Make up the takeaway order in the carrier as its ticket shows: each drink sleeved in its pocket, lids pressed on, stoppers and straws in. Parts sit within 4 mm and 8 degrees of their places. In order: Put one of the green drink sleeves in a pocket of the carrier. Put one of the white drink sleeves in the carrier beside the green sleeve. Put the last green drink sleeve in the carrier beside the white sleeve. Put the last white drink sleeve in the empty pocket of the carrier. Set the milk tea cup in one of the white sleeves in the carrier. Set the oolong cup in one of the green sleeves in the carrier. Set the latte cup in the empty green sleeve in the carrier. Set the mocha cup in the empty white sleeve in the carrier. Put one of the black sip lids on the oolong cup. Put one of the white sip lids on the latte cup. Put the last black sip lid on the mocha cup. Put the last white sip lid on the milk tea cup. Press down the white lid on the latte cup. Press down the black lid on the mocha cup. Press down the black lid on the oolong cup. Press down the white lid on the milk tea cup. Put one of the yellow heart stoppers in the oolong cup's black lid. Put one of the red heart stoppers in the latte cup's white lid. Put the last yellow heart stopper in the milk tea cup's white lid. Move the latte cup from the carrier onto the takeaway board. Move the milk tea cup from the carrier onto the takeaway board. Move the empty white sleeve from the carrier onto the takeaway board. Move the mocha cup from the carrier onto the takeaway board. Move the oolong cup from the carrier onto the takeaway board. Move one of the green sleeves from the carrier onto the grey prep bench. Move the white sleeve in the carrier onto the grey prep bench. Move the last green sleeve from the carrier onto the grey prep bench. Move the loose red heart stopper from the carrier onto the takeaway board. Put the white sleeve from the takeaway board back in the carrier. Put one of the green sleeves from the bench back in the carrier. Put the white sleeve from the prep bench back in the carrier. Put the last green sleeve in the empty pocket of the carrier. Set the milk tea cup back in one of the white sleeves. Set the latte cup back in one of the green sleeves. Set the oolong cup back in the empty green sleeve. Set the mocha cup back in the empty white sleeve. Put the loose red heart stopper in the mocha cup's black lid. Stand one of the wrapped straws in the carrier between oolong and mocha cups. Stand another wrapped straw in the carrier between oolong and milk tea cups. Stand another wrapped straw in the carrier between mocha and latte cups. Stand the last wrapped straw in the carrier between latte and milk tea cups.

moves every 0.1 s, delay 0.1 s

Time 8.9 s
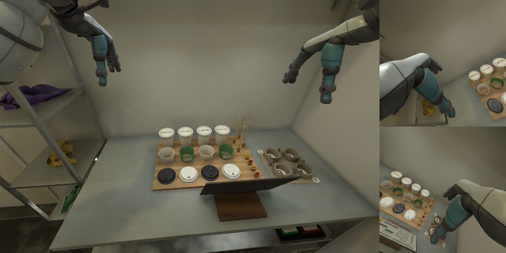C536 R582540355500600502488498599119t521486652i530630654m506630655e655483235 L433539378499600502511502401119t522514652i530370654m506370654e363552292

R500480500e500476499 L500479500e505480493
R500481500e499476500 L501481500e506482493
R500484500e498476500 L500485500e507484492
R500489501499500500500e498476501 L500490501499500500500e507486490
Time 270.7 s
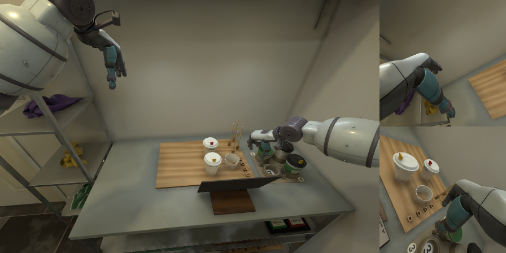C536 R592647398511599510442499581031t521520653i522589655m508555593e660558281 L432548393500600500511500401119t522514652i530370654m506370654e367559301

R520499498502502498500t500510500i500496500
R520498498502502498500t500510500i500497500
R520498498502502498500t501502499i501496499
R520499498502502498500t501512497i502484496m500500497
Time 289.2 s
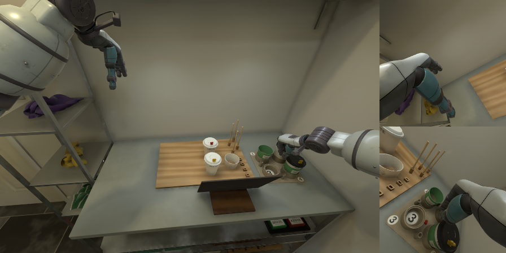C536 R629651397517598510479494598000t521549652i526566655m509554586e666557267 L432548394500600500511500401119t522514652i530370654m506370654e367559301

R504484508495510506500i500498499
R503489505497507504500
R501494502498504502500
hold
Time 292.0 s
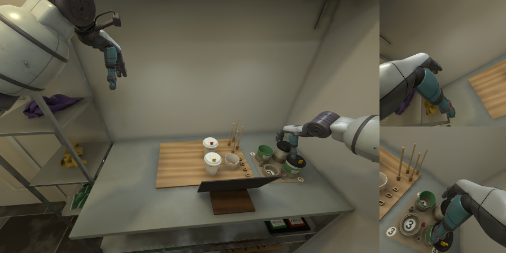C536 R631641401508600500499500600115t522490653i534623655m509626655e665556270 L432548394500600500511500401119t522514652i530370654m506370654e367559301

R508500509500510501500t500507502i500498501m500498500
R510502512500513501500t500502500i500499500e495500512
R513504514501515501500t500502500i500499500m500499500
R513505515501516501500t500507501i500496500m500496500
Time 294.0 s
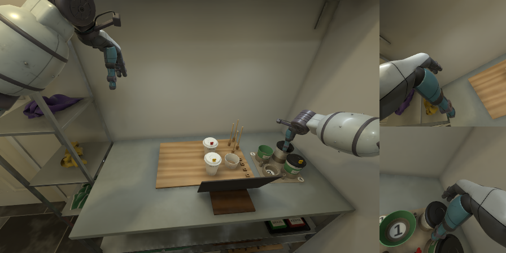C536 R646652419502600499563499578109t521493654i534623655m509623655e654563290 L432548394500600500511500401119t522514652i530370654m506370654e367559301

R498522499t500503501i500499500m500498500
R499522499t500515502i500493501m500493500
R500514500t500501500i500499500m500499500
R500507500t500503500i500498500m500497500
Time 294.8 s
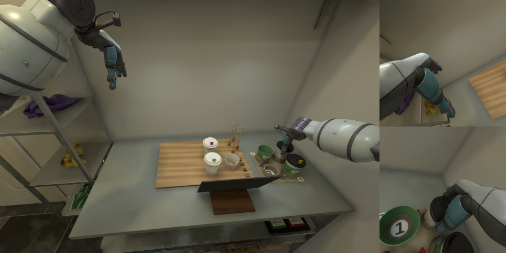C536 R646661418501600500563499578085t522508656i533614656m509612654e653566291 L432548394500600500511500401119t522514652i530370654m506370654e367559301

Rt500493499i500503500m500498500
Rt500504500i500497500m500492499
Rt500508501
Rt500499499i500500499m500501500
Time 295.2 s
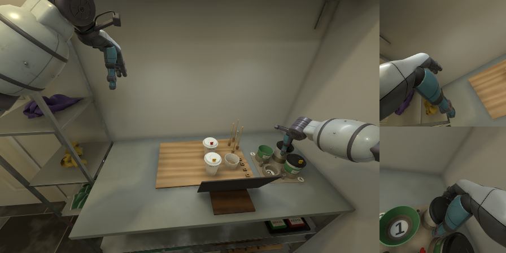C536 R646661418501600500563499578091t522501654i533616655m509610654e653566291 L432548394500600500511500401119t522514652i530370654m506370654e367559301

Ri500499500m500502501
Ri500495500
Rt500498500i500491500
Ri500496500
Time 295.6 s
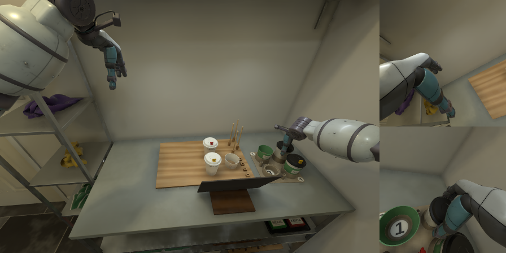C536 R646661418501600500563499578093t521499653i533613655m509612655e653566291 L432548394500600500511500401119t522514652i530370654m506370654e367559301

Rt500505500i500502500m500498499
Rt500509501i500501501m500497500
Rt500511501i500498501m500496500
Ri500497500
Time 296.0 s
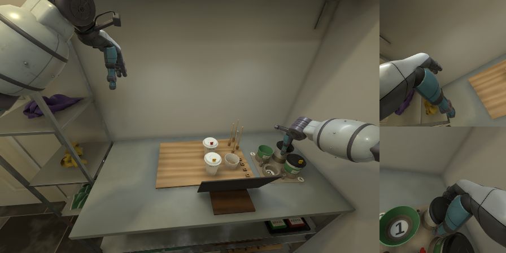C536 R646661418501600500563499578087t521504654i534613655m509610655e653566291 L432548394500600500511500401119t522514652i530370654m506370654e367559301

Rt500506500i500496500m500495499
hold
Rt500506500i500496500
Rt500508500i500495500m500495500
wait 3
R500498500
R500491500
R500480500
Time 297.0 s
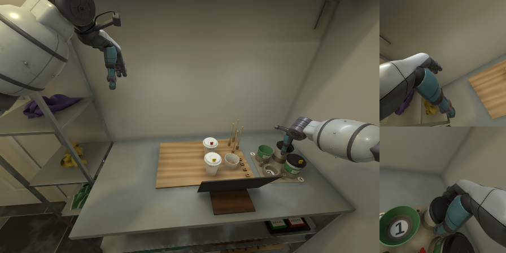C536 R646661418501600500563499578084t521505653i534611655m509608654e653566291 L432548394500600500511500401119t522514652i530370654m506370654e367559301

R500466500
R500455499
R500452499e507483492
R498457499500499500500e506484493
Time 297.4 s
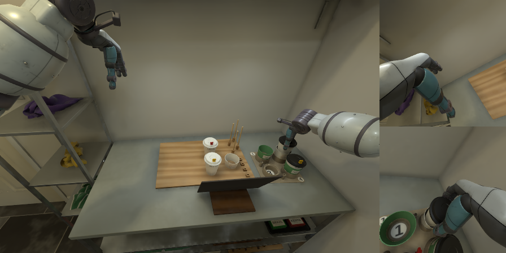C536 R646648418501600501563499578084t521505653i534611655m509608654e655562288 L432548394500600500511500401119t522514652i530370654m506370654e367559301

R489470499500497500500e504489495
R477481499500494500500
R463488498499491500500
R452491497499489500500
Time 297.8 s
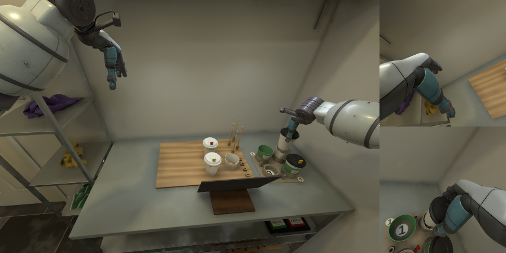C536 R641634418501600501559499581084t521505653i534611655m509608654e657557286 L432548394500600500511500401119t522514652i530370654m506370654e367559301

R445493496500487500500
R444493496500486501500e496498507
R445492495499486501500e495497509
R445492495500487500500e494498510
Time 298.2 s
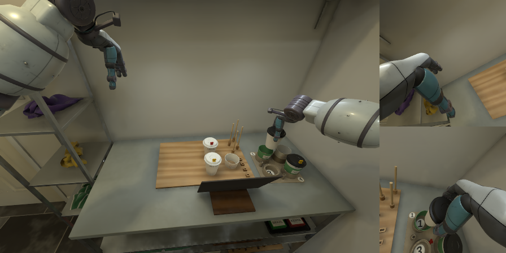C536 R618631416501600501543499590084t521505653i534611655m509608654e656557288 L432548394500600500511500401119t522514652i530370654m506370654e367559301

R445494494500487500500e493500511
R445493493499487501500e493500511
R445492492499487501500e492500512
R446493491500486500500e491500513
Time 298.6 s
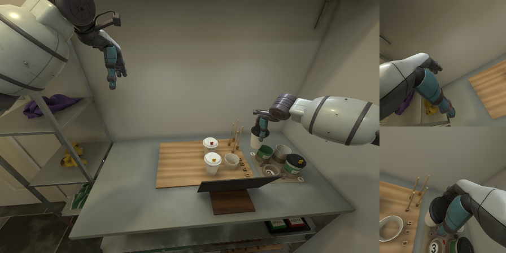C536 R594628414501600501524499597084t521505653i534611655m509608654e653557292 L432548394500600500511500401119t522514652i530370654m506370654e367559301

R446492491500486501500e490500514
R446493490500487501500e489500515
R446492489500487501500e488500516
R446492488499486500500e487500516
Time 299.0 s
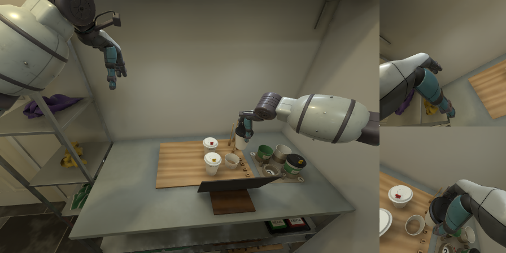C536 R570625410501600501504499600084t521505653i534611655m509608654e648557299 L432548394500600500511500401119t522514652i530370654m506370654e367559301

R446493487499486500500e485500517
R447493486500487501500e485500517
R447494485500487501500e484501518
R447495484500487500500t501509500i499496500e482501519
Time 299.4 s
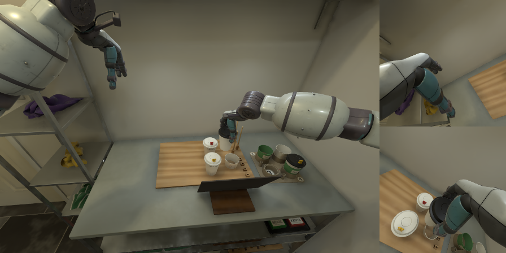C536 R547623404501600501483499599084t521505653i534611655m509608654e642557306 L432548394500600500511500401119t522514652i530370654m506370654e367559301

R447495485500486500500e480501520
R447499484499486500500e479502520
R448506483499487501500e477505520
R449508484500488501500e477506519
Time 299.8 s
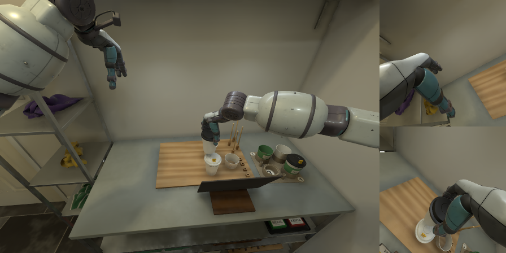C536 R523622397501600500463500593084t522505653i534611655m509608654e633558315 L432548394500600500511500401119t522514652i530370654m506370654e367559301

R456517485500489500500e477510517
R464528487500490500500e480515513
R477537492500494501500e486519507
R489545496500497501500e491522502
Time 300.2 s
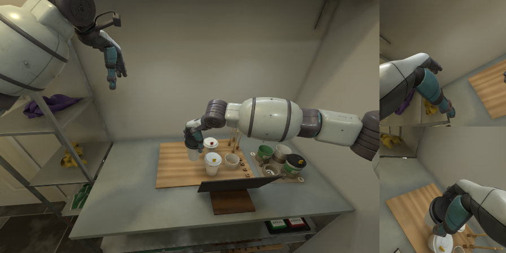C536 R504630391502600501448500585084t522505653i534611655m509608654e623563322 L432548394500600500511500401119t522514652i530370654m506370654e367559301

R498547499e494523499
R501542500e496521498
R501531500e497516498
R500520499e498511498
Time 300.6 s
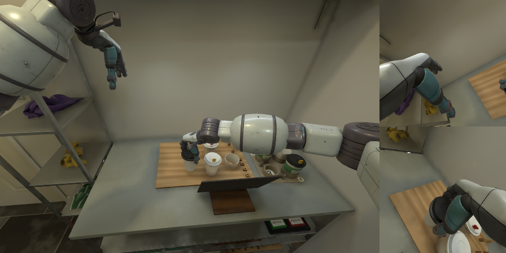C536 R501649390501600500446500584084t522505653i534611655m509608654e619572323 L432548394500600500511500401119t522514652i530370654m506370654e367559301

R500508500e499504499
hold
hold
hold
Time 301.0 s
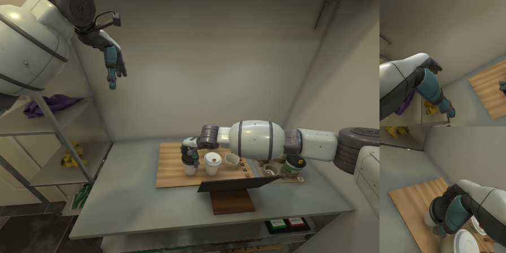C536 R501655390501600501446500584084t522505653i534611655m509608654e619575323 L432548394500600500511500401119t522514652i530370654m506370654e367559301

hold
hold
hold
R500498499
hold
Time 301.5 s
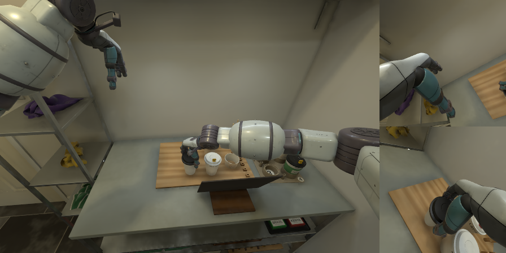C536 R501655390501600501446500584084t522505653i534611655m509608654e619575323 L432548394500600500511500401119t522514652i530370654m506370654e367559301

Rt499508500
hold
hold
R500503499
R500507499
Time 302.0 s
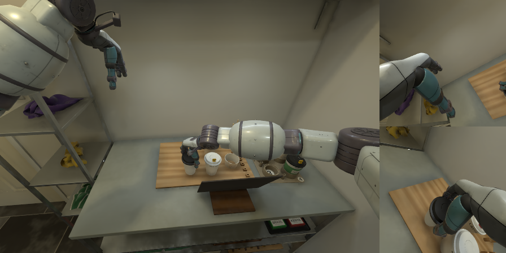C536 R501655390501600501446500584084t521505653i534611655m509608654e619575323 L432548394500600500511500401119t522514652i530370654m506370654e367559301

R500507499
R500505499
R500503499
R500503499
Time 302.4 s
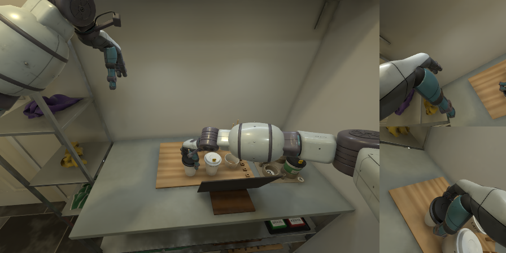C536 R501658389501600501446500584084t521505653i534611655m509608654e619577322 L432548394500600500511500401119t522514652i530370654m506370654e367559301

hold
hold
hold
R500499500
R500500500
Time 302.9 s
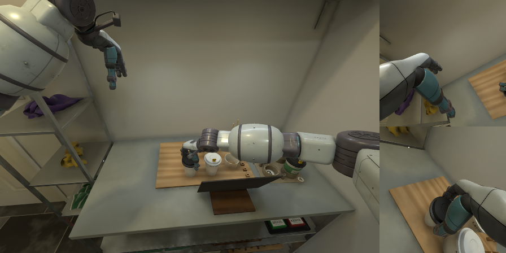C536 R501659389501600501446500584084t521505653i534611655m509608654e619577322 L432548394500600500511500401119t522514652i530370654m506370654e367559301

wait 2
R500501500t500506501i500497501m500497500
R500500500t500502500i500499500m500499500
Rt500499500i500501500m500501500
hold
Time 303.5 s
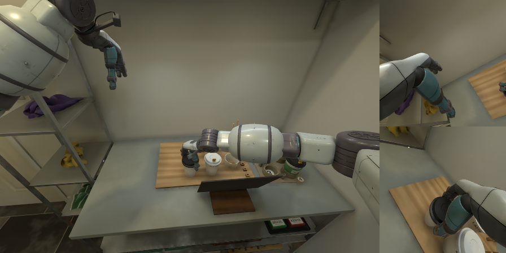C536 R501659389501600501446500584086t521504653i534611655m509609655e619577322 L432548394500600500511500401119t522514652i530370654m506370654e367559301

Ri500501500m500501500
Rt500499500i500501500m500502500
Rt500497500i500503500m500503500
Rt500493500i500506500m500508500
Rt500491500i500509500m500510500
Rt500493500i500508500m500510500
hold
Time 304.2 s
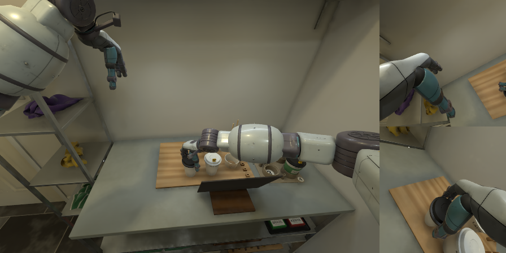C536 R501659389501600501446500584101t521496653i534618655m509617655e619577322 L432548394500600500511500401119t522514652i530370654m506370654e367559301

hold
hold
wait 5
R500498500
R500488500
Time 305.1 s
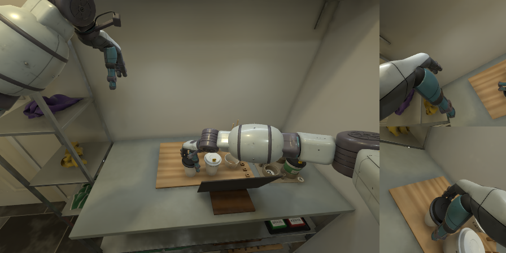C536 R501659389501600501446500584110t521493653i534623655m509623655e619577322 L432548394500600500511500401119t522514652i530370654m506370654e367559301

R501478500
R505473500e507484500
R513475500e512483497
R528482500e522485488
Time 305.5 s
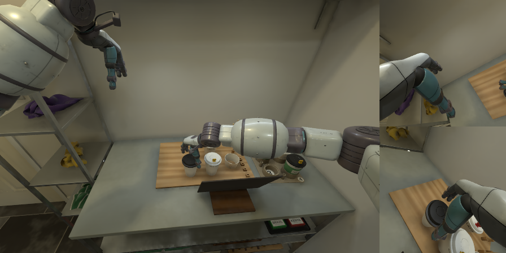C536 R503650389501600501446499584110t521493653i534623655m509623655e621573322 L432548394500600500511500401119t522514652i530370654m506370654e367559301

R543490500e531488478
R553495500e535489472
R556497500e535489470
R557499500e534489469
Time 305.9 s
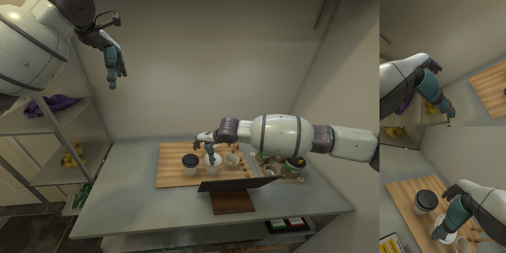C536 R522645390501600501446499584110t521493653i534623655m509623655e633568314 L432548394500600500511500401119t522514652i530370654m506370654e367559301

R556499500e531489469
R556498500e529489468
R556497501e526489468
R556498501e524490469
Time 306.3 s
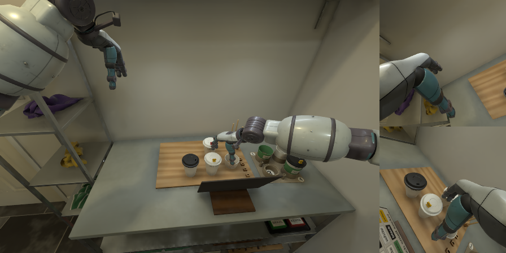C536 R546645389501600501446500584110t521493653i534623655m509623655e647563299 L432548394500600500511500401119t522514652i530370654m506370654e367559301

R556499500e522490469
R557499500499499500500
R556497501
R556499500
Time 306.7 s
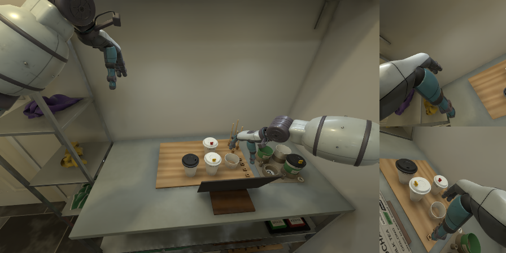C536 R571644390501600501445500583110t521493653i534623655m509623655e657559286 L432548394500600500511500401119t522514652i530370654m506370654e367559301

R556499500
R557497501
R557499501
R556499500
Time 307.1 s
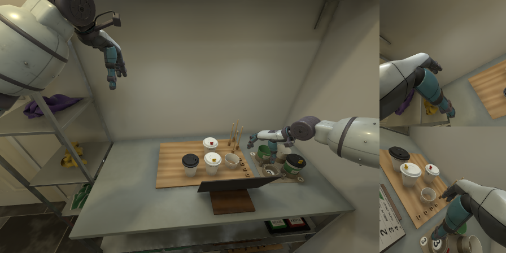C536 R596643390500600500445500583110t521493653i534623655m509623655e663556274 L432548394500600500511500401119t522514652i530370654m506370654e367559301

R556498500e507493483
R556498501
R557499501
R556503500500499500500
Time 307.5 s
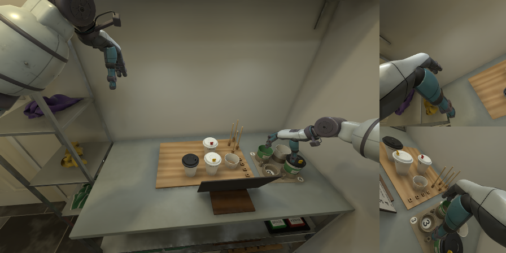C536 R621642390500600500445500583110t521493653i534623655m509623655e666554266 L432548394500600500511500401119t522514652i530370654m506370654e367559301

R555505500
R547511501500500499500
R536518501
R520520501
